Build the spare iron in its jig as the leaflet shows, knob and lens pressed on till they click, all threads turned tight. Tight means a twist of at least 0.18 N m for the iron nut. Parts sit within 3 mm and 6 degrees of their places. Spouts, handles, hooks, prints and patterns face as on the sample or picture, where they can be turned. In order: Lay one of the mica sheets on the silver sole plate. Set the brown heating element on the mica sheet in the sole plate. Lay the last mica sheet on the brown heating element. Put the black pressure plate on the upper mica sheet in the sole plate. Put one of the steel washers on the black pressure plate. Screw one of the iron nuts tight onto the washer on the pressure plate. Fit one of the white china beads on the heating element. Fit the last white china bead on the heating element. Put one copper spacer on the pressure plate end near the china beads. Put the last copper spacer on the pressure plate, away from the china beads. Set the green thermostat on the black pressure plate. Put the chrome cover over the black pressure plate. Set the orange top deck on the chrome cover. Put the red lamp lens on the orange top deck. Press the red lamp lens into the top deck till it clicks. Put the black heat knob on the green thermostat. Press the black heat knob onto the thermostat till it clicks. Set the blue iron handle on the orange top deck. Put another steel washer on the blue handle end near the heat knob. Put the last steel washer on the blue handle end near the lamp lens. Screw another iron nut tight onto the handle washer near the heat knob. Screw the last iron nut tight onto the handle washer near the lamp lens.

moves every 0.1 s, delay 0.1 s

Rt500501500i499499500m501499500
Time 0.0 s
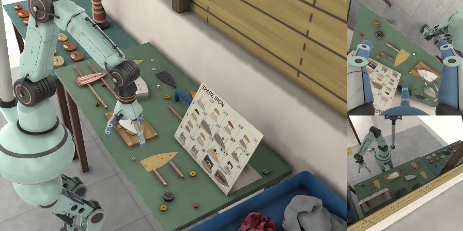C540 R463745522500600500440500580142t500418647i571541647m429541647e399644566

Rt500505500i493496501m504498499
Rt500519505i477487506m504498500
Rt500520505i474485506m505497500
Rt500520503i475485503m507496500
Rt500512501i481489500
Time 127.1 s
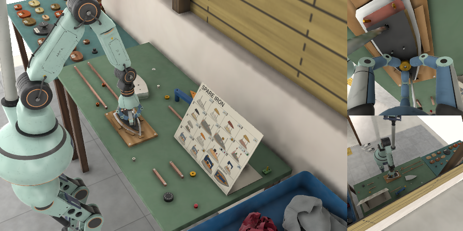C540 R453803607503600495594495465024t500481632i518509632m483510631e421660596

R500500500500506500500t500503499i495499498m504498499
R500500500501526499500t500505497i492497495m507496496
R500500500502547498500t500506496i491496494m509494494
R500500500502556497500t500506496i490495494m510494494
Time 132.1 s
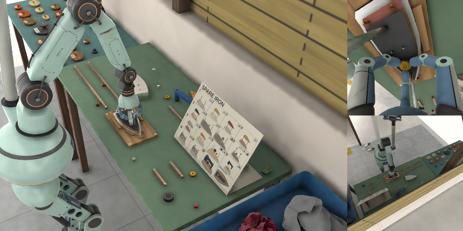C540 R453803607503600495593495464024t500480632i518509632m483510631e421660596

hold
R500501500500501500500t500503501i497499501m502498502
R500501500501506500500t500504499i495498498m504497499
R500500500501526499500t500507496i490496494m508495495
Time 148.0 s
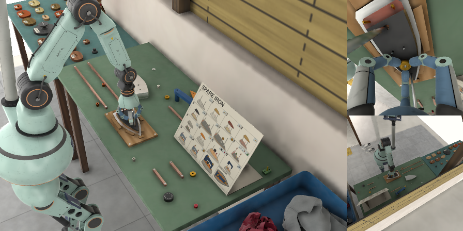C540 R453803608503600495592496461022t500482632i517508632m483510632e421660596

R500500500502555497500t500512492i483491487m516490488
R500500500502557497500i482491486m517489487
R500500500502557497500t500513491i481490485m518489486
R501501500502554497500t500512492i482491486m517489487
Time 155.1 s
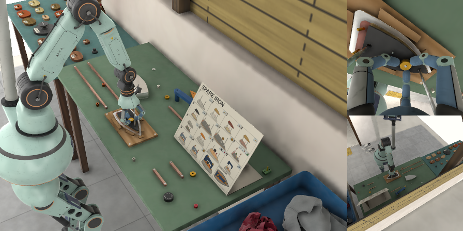C540 R453803608504600494562493422027t500478632i520509632m483513632e421660597

hold
hold
R499502500t500505500i496498500m504497500
hold
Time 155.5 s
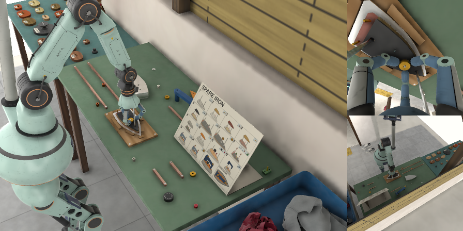C540 R453803607503600495569494428028t500478632i520510632m481511632e421660596

R499502500500501500500i496498500
R500502500500503500500t500502499i495498498m505497497
R500502500500512499500t500510493i485492488m516490487
R500502500501521499500t500517488i477487479m524486478
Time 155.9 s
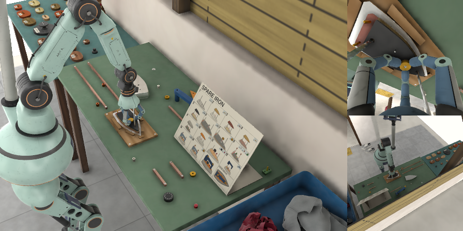C540 R453803608502600495568495427022t500482632i516509632m483510633e421660597

R500501500501525499500i478488481
R500501500501526498500t500515490i479489483m521485481
R500501500502526498500t500514490i480490484m520485482
R500500500502526498500t500513491i480491485m518485484
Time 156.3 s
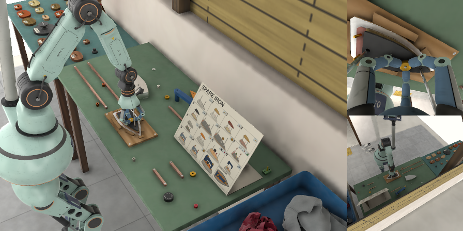C540 R453803608502600494539493408020t500483631i516508631m485511632e421661597

R501501500502526498500t500512491i480493485m516485485
R501502500501525499500t500511492i480496486m513485487
R501501500500516499500t500510493i481497488m511485489
Rt500509494i482498489m510485490
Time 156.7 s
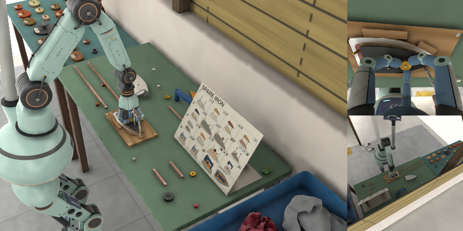C540 R452803607503600495504495400020t500483631i518505632m487512631e421660596

Ri482499489m509485490
hold
R501501500500501500500t500507496i488497493m509492493
R500500500t500502499i495500498m503496498
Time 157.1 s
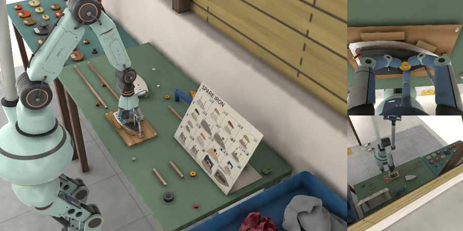C540 R453803607503600495499495400020t500483631i518505632m486512632e421660597

R500499500500500500500t500499500i501500500m500501500
Rt500497500i503502500m498502500
R500499500500495500500t500496500i503502500m497501500
R500499500499475501500
R500500500498454503500
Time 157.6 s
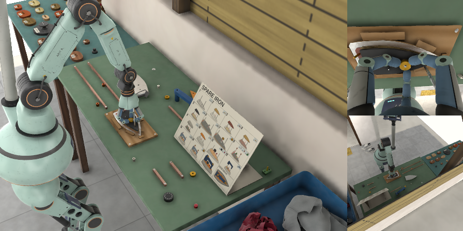C540 R453803607503600495503495400025t500480631i520506632m485514632e421660596

R500500500498445503500i500502500m498499500
R500500500499447503500t500499501i499503501m498498501
R501500500500467502500i499503501m497498501
R501501500500488501500i499503501
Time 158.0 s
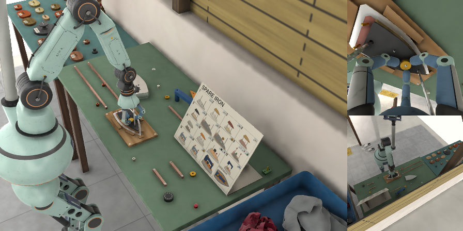C540 R452803608503600495569494428027t500478632i520508632m483513632e421660596

hold
hold
R500502500t500505501i495498500m504497500
R500503500500501500500
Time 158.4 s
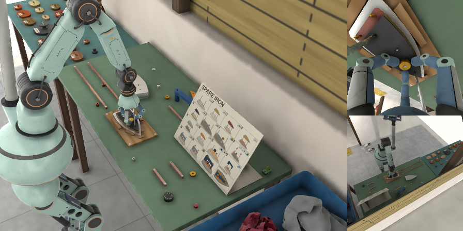C540 R453803608503600495577495436028t500478632i519511633m481511633e421660596

R500503500500502500500i495497500m504497500
R500502500500503500500t500502499i495497497m505497497
R500502500500512499500t500510493i484491488m516491488
R500502500500521498500t500516487i477486477m523486478
